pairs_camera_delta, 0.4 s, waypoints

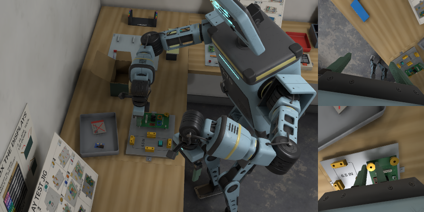R -92 68 1867, -5 70 71, 8 -71 70, 24. L 91 204 1387, -5 70 71, -53 -62 58, 110. Base. Camera 1430, 5 -70 -71

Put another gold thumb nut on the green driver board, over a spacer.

R: position x=+0 y=+1 z=-1 rotation rx=-2.9 ry=+31.6 rz=+31.9 grip=-24 | L: position x=+0 y=+0 z=+0 | base forward=+0 left=+0 turn_left=+0.0
